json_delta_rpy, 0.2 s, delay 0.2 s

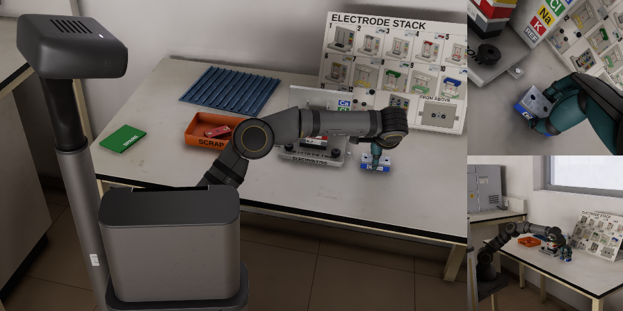R 314 -479 16, 0 0 -100, 96 -28 0, 29, tips 12 17 104, 18 59 105, 3 59 105. Base. Camera -731 -79 843, 79 -2 -61, -4 -100 -1

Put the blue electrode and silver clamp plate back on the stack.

{"arm": {"position": {"x": 1.7, "y": 2.1, "z": 20.4}, "grip": 0.18}}
